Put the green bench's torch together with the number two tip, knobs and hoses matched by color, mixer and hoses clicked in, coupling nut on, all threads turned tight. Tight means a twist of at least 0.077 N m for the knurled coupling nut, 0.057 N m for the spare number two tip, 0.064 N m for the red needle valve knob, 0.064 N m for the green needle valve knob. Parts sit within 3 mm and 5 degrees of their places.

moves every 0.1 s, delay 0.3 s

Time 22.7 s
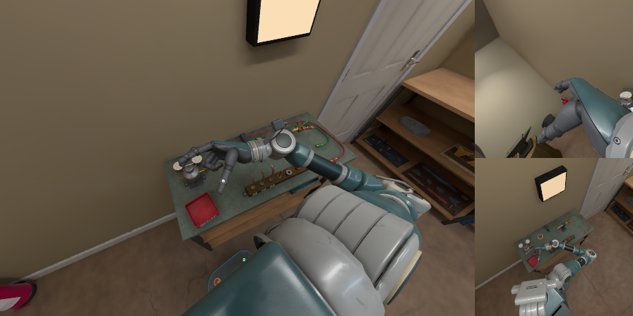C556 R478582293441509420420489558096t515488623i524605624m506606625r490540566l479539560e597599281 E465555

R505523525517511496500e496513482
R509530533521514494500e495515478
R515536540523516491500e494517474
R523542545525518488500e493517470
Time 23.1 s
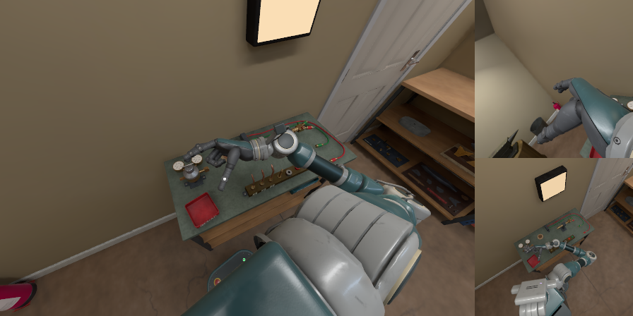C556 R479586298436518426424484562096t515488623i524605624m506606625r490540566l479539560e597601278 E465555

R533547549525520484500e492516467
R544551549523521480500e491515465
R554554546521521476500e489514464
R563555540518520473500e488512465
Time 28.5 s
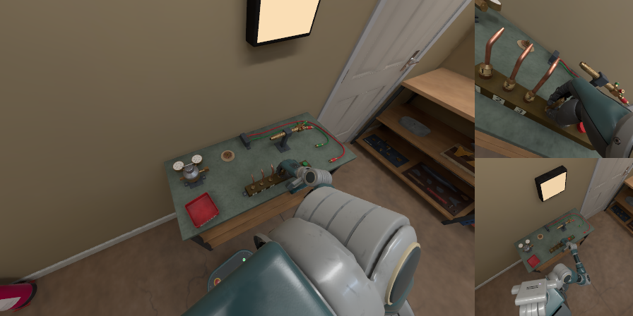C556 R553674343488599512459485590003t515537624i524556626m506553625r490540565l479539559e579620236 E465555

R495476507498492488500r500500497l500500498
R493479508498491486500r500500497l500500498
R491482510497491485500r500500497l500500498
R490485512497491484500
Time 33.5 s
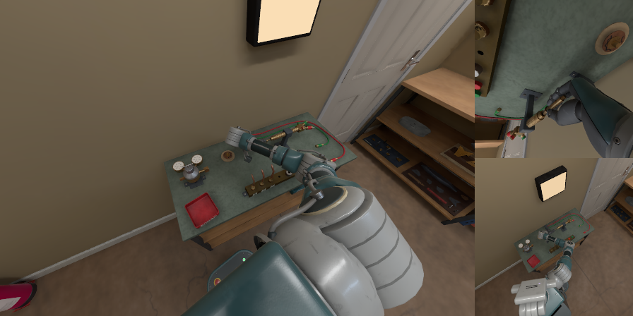C556 R532657382588520544468592521002t515538624i524556626m506553625r490543556l478542551e560609311 E465555

hold
R500500500501503499500
R499500501501505499500
R498499501500504500500
hold
R501499498
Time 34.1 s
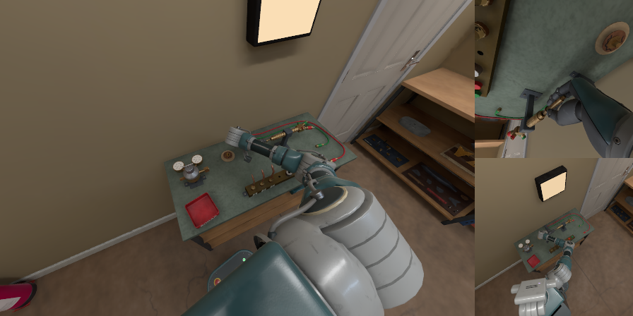C556 R532657382588520544468592521002t515538624i524556626m506553625r490543556l478542551e560609311 E465555

hold
hold
hold
hold
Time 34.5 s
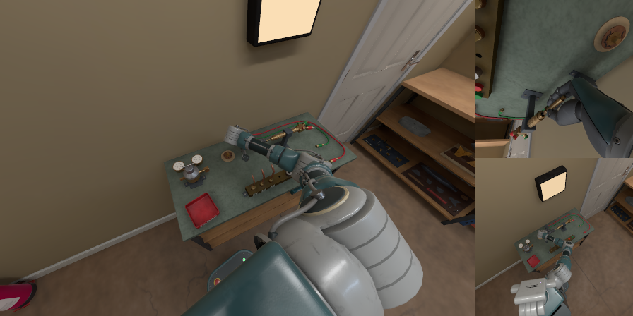C556 R532657382590520539470592523002t515538624i524556626m506553625r490543556l478542551e558609311 E465555

R501499499t501511496i498491496m500497499l501499501
R502499499t502515495i498489496m500495498
R504499500
R505499500i498489496m500494498
R506499501l500500499
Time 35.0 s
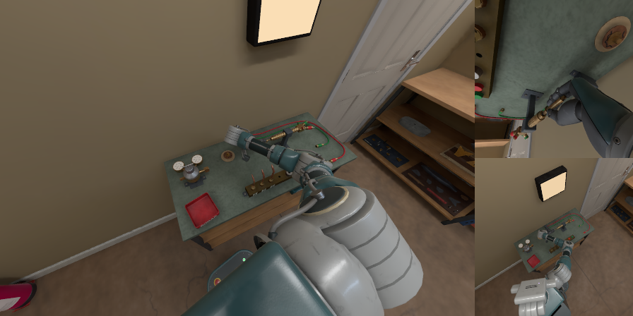C556 R532657382590520539470592523001t515538624i524556626m506553625r490543556l478542551e558609311 E465555

R510498503t503516494i497488495m500493497
R513499504t503518493i496487494m500492496
R515499505t503520492i496486494m499492496
R518499506
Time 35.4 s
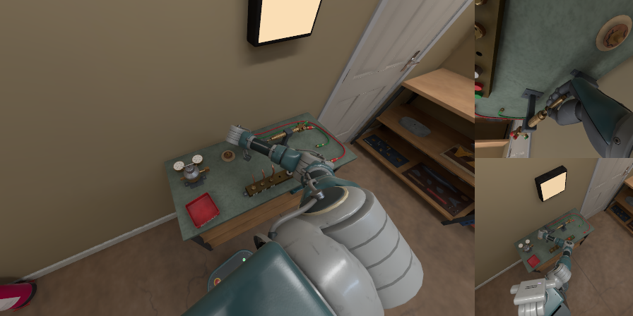C556 R534657383590520540469592523000t515539624i525555626m506552626r490543556l478541551e560609312 E465555

R520499507t503520491i497489495m499490494
R516500506t503518492
R510501503t503516493i496491496m500493496
R513501504t503518493i496489496m499492496
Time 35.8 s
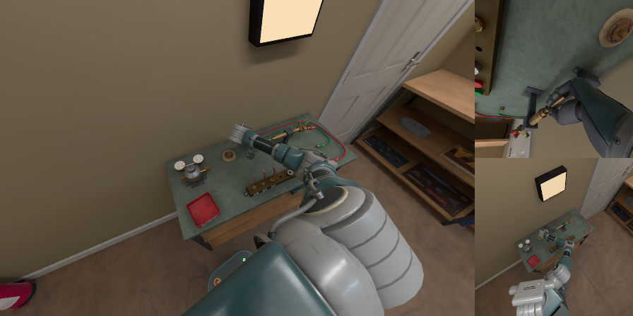C556 R538657385590520539470592523000t514542623i525554625m505551625r490543556l478541551e562608312 E465555

R515501505
R515501506
hold
hold
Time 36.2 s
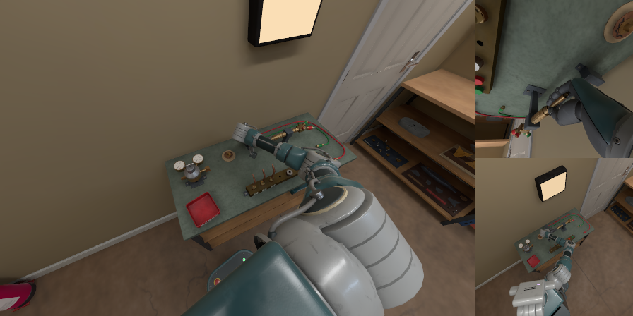C555 R540657387589520540469592523000t514543622i525555625m505549624r490543556l478541551e564607313 E465555

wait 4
R508502503
R504501501
R500500499
R497500497
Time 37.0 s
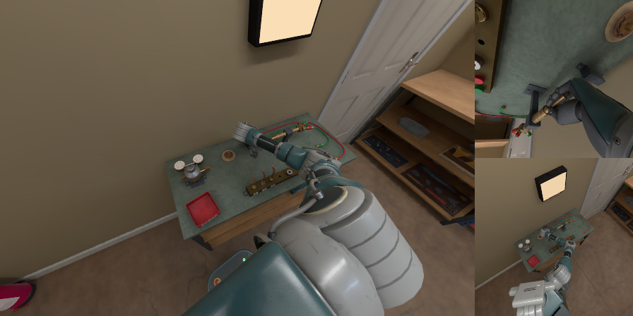C555 R541656387589520540469592523000t515543623i525555625m505547623r490543556l478541551e565607313 E465555

R497500497
hold
hold
hold
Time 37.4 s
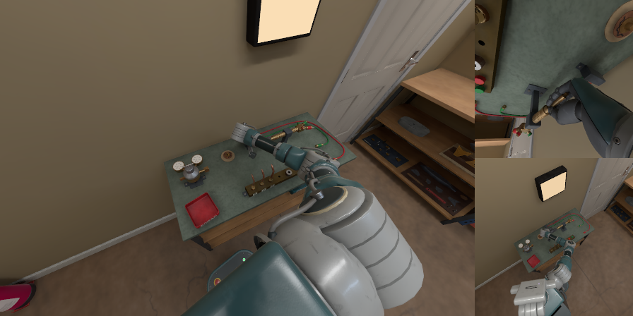C556 R539656386590520539470592523000t515543623i525555626m505547623r490543556l478541551e562607312 E465555

R498500498500500500500
hold
hold
R499500498t501509497i498494498m500497499
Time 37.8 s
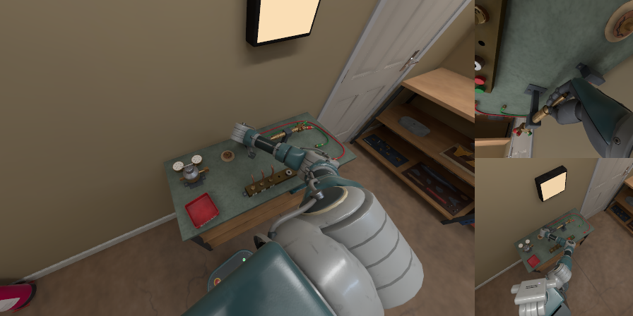C556 R538656385590519539470593523000t515543623i525555626m505547623r490543556l478541551e562607312 E465555

R498499498t500501500i500499500m500499500
R486500492t500499500i500501500m500501500
R471500485t500498500i500501500m500502500
R462501481t499498499i500502499m500503499
R463501482t499498500i500502500m500503500
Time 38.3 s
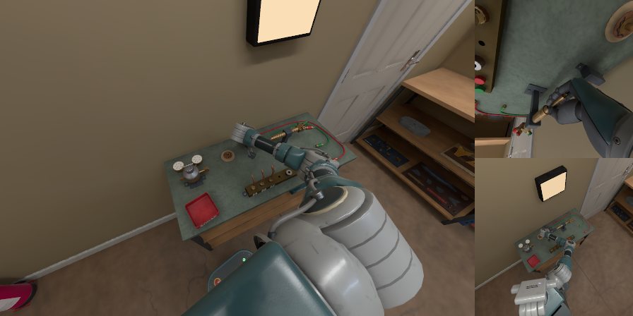C556 R538656385590519539470593523000t515543623i525556626m505547624r490543556l478541551e562607312 E465555

R477500488t499490500i500508499m500514501r500499502l500499503
Rt500484501i499513500m501520502r500498506
R501499499t500485501m501518502r500499505l501498506
Ri499507500m501511501l501499504
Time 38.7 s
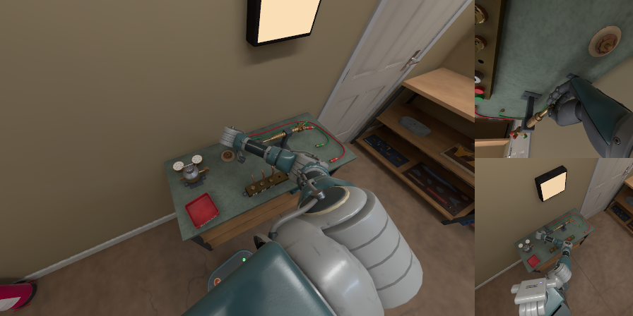C556 R525657379590519539470593523000t515540623i525558626m505550623r490543556l478541551e554611311 E465555

Rt500496500i499502500m501504500r500500502l500500502
Rt500498500r500500502l500500502
Rr500500502
Rr500500502
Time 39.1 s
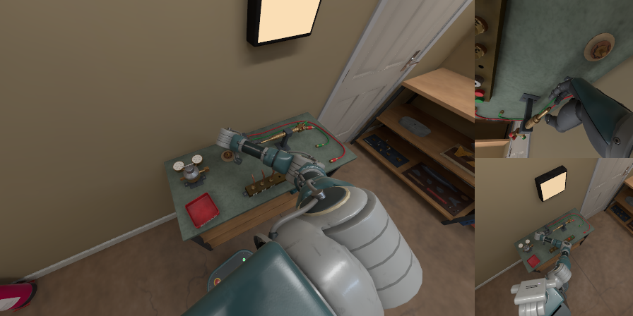C556 R524656378590519539470592523031t515524624i524571626m505570626r490541561l478539556e553612311 E465555

R500498498500501501500t500495500i500504500m500504500r500500502l501500502
R500497496501502502500
R500495493501505505500r500499501
R501492490501507508500r500499501
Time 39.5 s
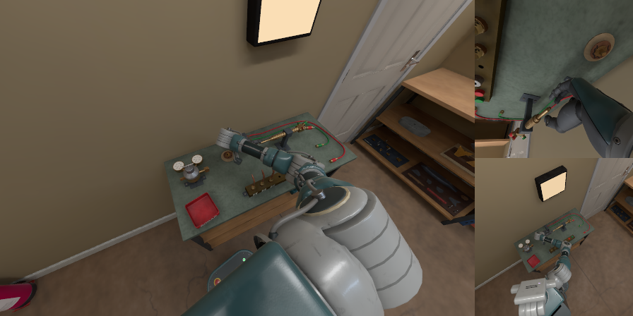C556 R524656378590519539470592523034t515522624i524571626m506571625r490541564l478539558e553612311 E465555

R501489487502509511500m500501500
R501488485503511513500
R502488485503512514500
R504489486502512514500
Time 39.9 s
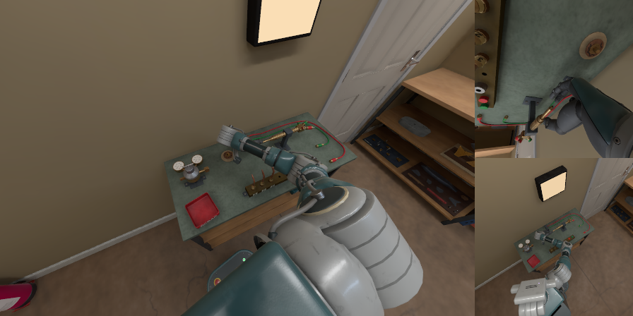C556 R524654375591527532464589527042t515518624i524575626m506575625r490541566l479539559e555612310 E465555

R508491488502513513500
R512494489502513513500
R514497490502512514500
R516498491503512514500
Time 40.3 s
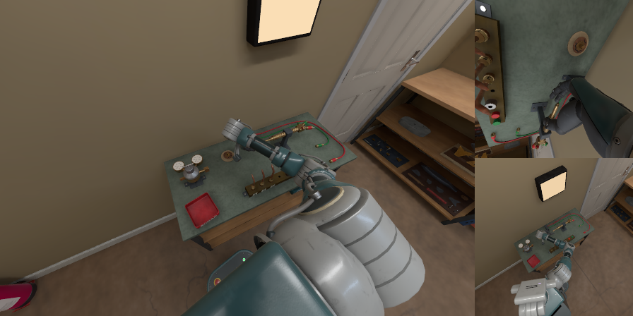C556 R525650369587545518452579538043t515518624i524575626m506576625r490540566l479539559e560612307 E465555

R518498492503512513500
R518498492502512513500
R518499493502511514500
R518499492503511514500e515504477
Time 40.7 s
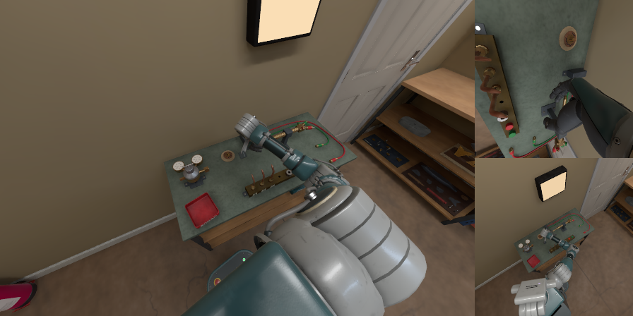C556 R532650365578562504445566550043t515518624i524575626m506576625r490540566l479539559e568613301 E465555

R518499492503512513500
R518499491502512513500
R519499492502512514500
R519499492503512514500
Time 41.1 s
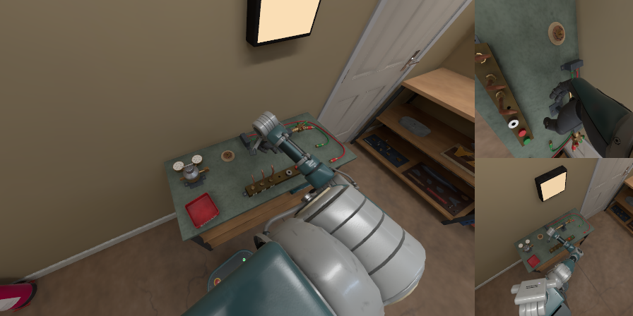C556 R539651362563577494442553562043t515518624i524575626m506576625r490540566l479539559e576614293 E465555

R519500491503512513500
R519500491502512513500
R518499491502512514500
R519499492503512514500
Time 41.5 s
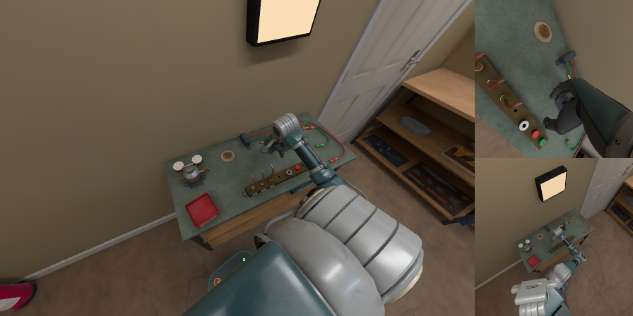C556 R546651358544589487445538574043t515518624i524575626m506576625r490540566l479539559e580616282 E465555

R519501491503512513500
R518503491502511513500
R516505491502511514500
R514507492502512514500
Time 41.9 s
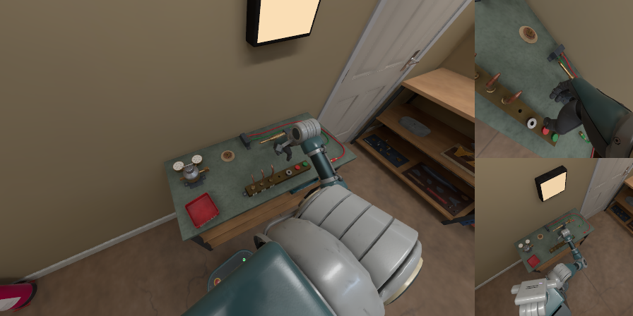C556 R554652355522596484453525585043t515518624i524575626m506576625r490540566l479539559e581620270 E465555

R511510492502512513500
R509513492503512513500
R508514492503512514500
R508514492502512514500
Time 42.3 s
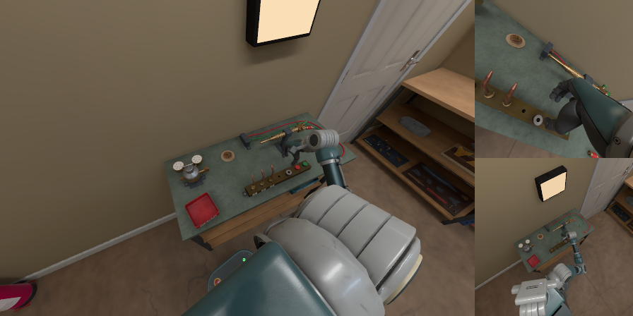C556 R559654352502599485463515592043t515518624i524575626m506576625r490540566l479539559e578623260 E465555

R508514492502511513500
R507513493502510511500
R506510494502508509500
R504506496501506506500
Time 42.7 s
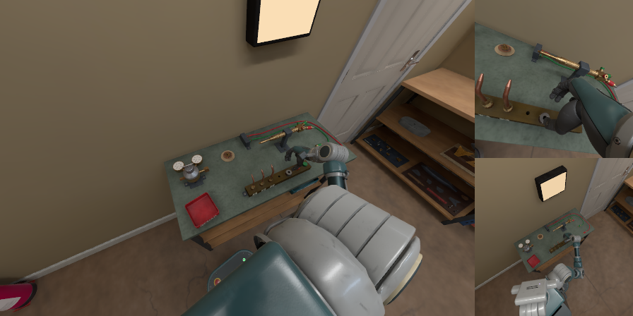C556 R562661349476597491480505598043t515518624i524575626m506576625r490540566l479539559e571627252 E465555

R502504497501504504500
hold
R499500500500500500500
hold
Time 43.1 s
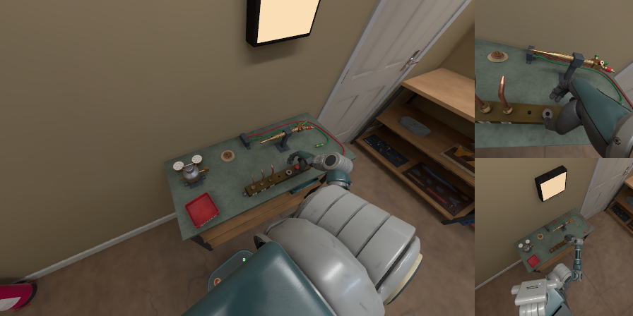C556 R564664347464593496491501600043t515518624i524575626m506576625r490540566l479539559e567629247 E465555

hold
hold
hold
hold
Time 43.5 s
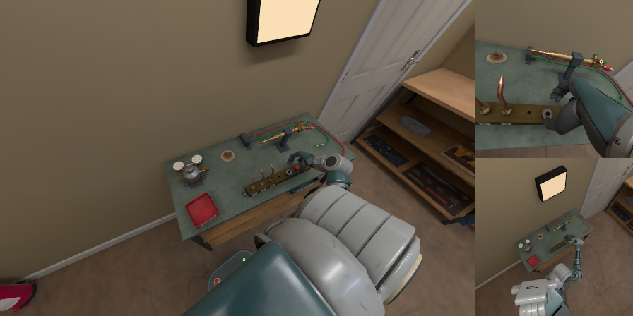C556 R564665347463593497492500600043t515518624i524575626m506576625r490540566l479539559e566629247 E465555

R498499500
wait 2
R499500499
hold
R499501499
R499507499
R500514499499500500500
R500517499498500501500
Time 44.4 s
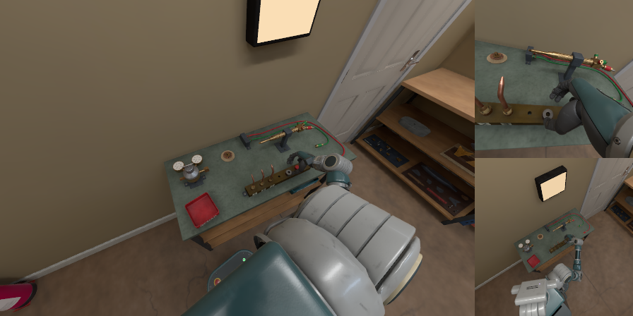C556 R564665347463593497491500600043t515518624i524575626m506576625r490540566l479539559e566629247 E465555

R500517499t500503500i500497500m500497500
R499516499t500505500i500495500m500495500
R499515499i500495500m500495500
R499511499t500504500i500494500m500495500
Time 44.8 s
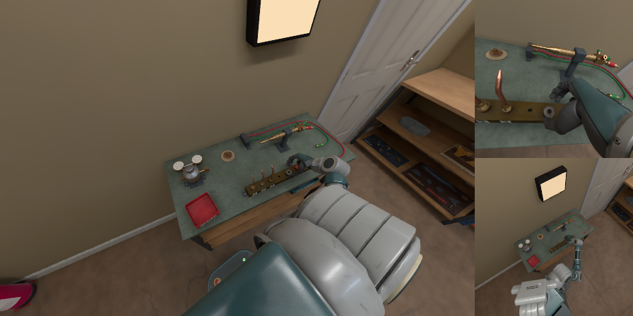C556 R564670347463593495491502600043t515518624i524575626m506576625r490540566l479539559e565630247 E465555

R499507499t500504500i500494500m500495500
Ri500494500m500495500
R500501499t500504500i500494500m500495500
Rt500504500i500494500m500495500
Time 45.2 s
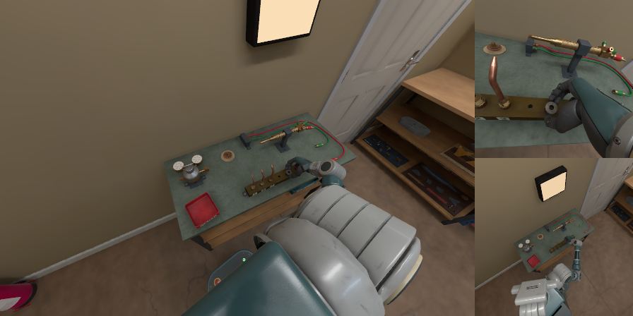C556 R564676347462592495491502600032t515523624i524570626m506570625r490540566l479539559e564630247 E465555

Rt500502499i500498499m500499499
Rt501508498i499497498m500498498r500500499l500500499
R499500500t501514497i499495498m500496498r500500497l500500497
Rt501514497i499494498m500494498
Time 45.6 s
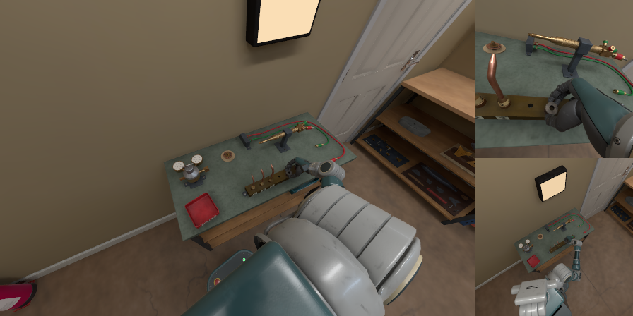C556 R564677347462592495491502600025t515525624i524564626m506565626r490540566l479539559e564630247 E465555

Ri499493498r500500497
Rt501513497i499492498m500493498r500500497l501501498
Rl501501498
Rr500500497l501501498
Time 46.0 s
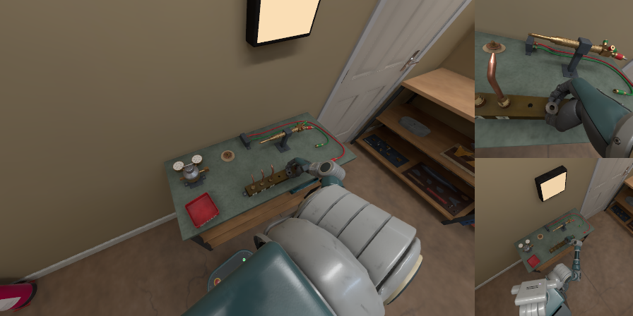C556 R564677347462592495491502600023t515527624i524564625m506565625r490540563l479539557e564630247 E465555

Ri498493498r500501497l500500498
R499499499
R499496499r500501497l500500498
R498491500500499499500
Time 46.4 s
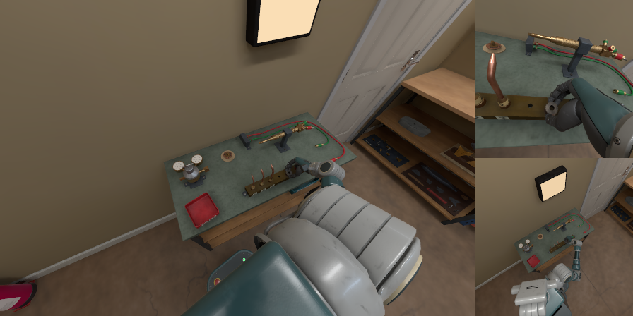C556 R564677347462593495491502600022t515527624i524563625m507565625r490540560l479540554e564630247 E465555

R496484502500498496500
R492479503500497493500r500501499l500501499
R489475506500495489500e505499508
R486473508499493486500
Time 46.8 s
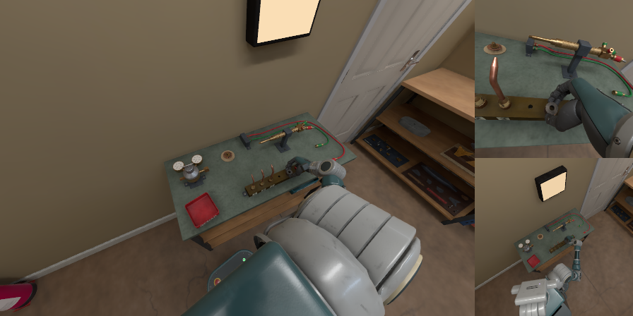C556 R564674347464593495491502600023t515526624i524563625m506565625r490541557l479540552e564630247 E465555

R483473509499493484500
R483475510500492483500
R481478509500492483500
R479482509499492483500
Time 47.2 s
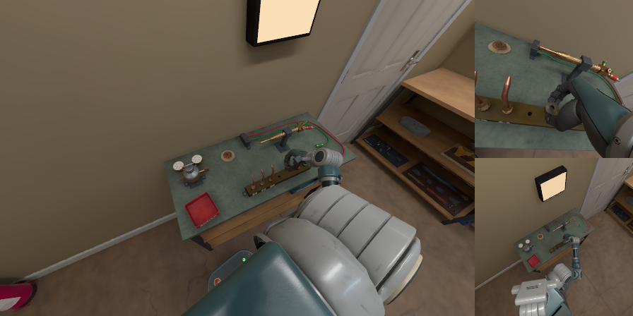C556 R560664350481598492483505598023t515526624i524563625m506565625r490542556l478541552e567629250 E465555

R475487509499492483500
R472493510500492483500
R470497510500492483500
R469499509499492483500
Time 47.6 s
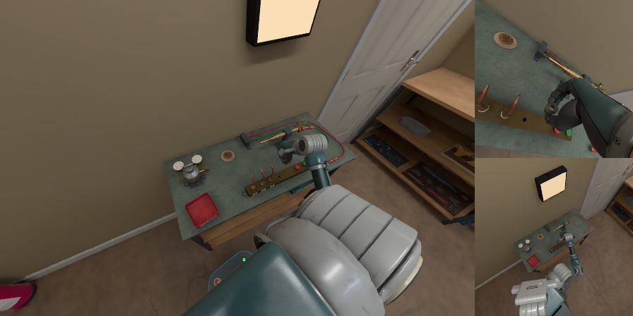C556 R553655354508599490474511596022t515526624i524563625m506565625r490542556l478541552e570628258 E465555

R469500509499492483500
R469500509500492483500
R469500508500492483500
R470501508500492483500
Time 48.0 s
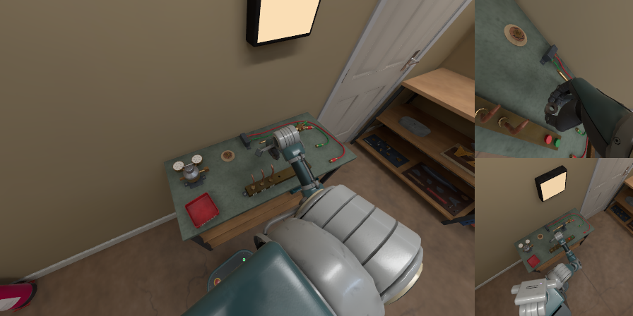C556 R542654359534594492466520592022t515526624i524563625m506565625r490542556l478541552e570627269 E465555

R471501508499492483500
R474501509499492483500
R479502509500492484500
R484503510500492484500
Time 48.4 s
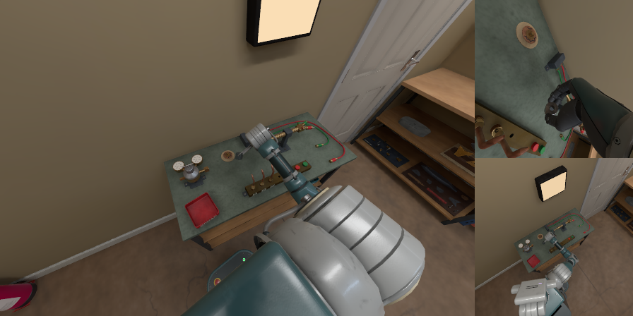C556 R530654363558582497462530587022t515526624i524563625m506565625r490542556l478541552e564626282 E465555

R490504510500492483500
R494505511500492483500
R496506511499492483500
R496506511499492483500
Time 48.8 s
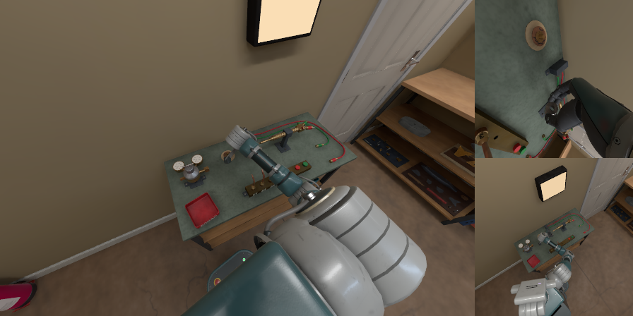C556 R522654368576565505460540583022t515526624i524563625m506565625r490542556l478541552e556625292 E465555

R496505510500493485500
R497504508500493487500
R498503505500495490500
R499501503500497494500
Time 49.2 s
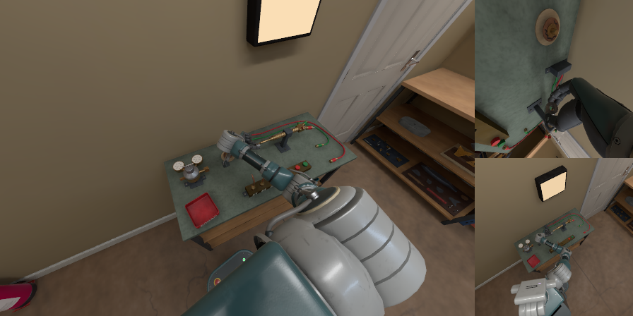C556 R521656374589543514463551577022t515526624i524563625m506565625r490542556l478541552e552623298 E465555

R499500501500498497500
hold
hold
hold
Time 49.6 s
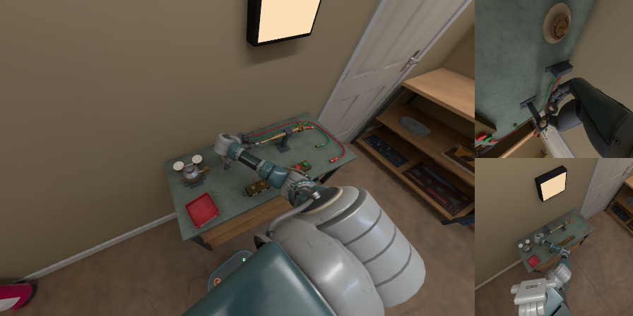C556 R520657377593532520465556575022t515526624i524563625m506565625r490542556l478541552e549622301 E465555

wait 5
R501499498
R501499497
hold
Rt500514496i499494498r499501499
R499499499
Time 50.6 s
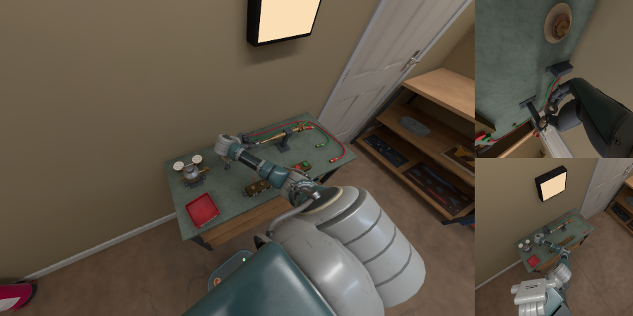C556 R521657377593531521465556575022t515526624i524563625m506565625r490542556l478541552e549622301 E465555

hold
R501501500501500498500
R503502501501499497500
R502502500501499498500
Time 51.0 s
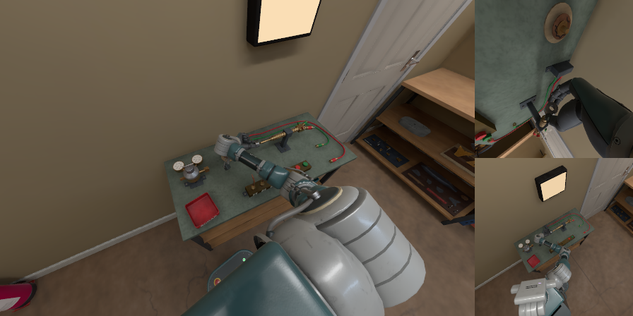C556 R520657377593531521465556575022t515527624i524564625m507565625r490543556l478541551e549622300 E465555

R501500499501499499500
hold
hold
hold
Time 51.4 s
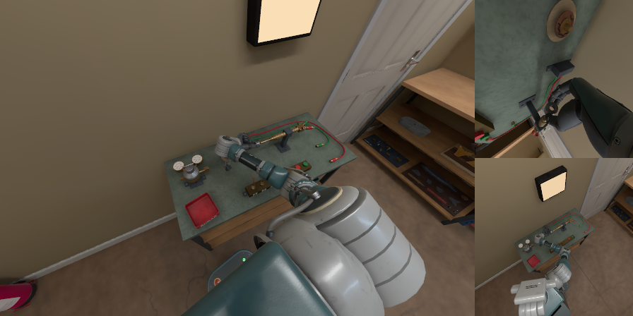C556 R521658378594528522466556575022t515527624i524564625m507565625r490543556l478541551e549621301 E465555

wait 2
R503499501500499500500
R507499503
R510498503500499500500
R511498503
R509499503
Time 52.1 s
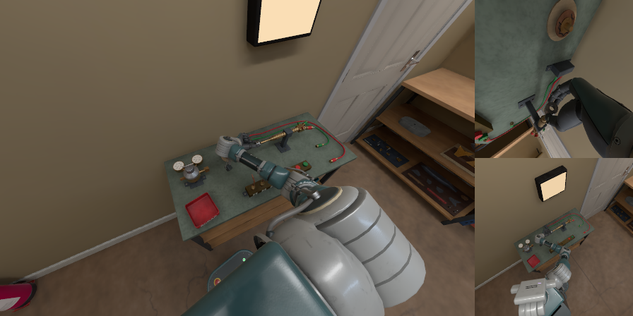C556 R522658378593528523465556575022t515527624i524564625m507565625r490543556l478541551e550621301 E465555

R507499502
R507499502
R507499502
R510499503
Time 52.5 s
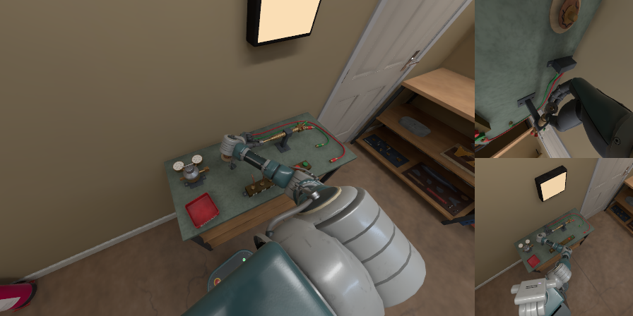C556 R526658380593528524464556575022t515527624i524564625m507565625r490543556l478541551e553620301 E465555

R514499505
R516499506
R516498506
R515498506501500500500
